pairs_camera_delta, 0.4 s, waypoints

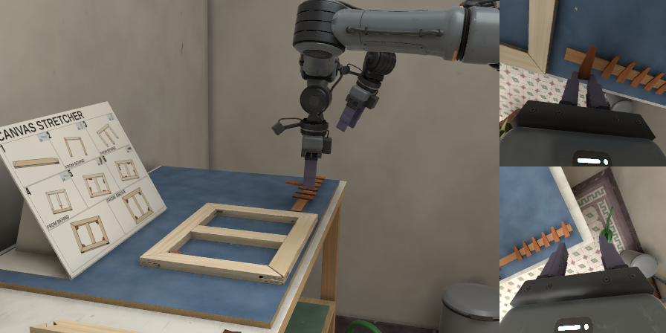R 285 -124 1667, -37 82 44, 52 -20 83, 60. L 148 38 1408, -5 96 26, 14 -25 96, 19. Base. Camera 460, 1 -97 -24

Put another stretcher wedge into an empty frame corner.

R: position x=+0 y=+0 z=+0 | L: position x=-34 y=+9 z=-58 rotation rx=+7.8 ry=-28.5 rz=-1.8 grip=-5
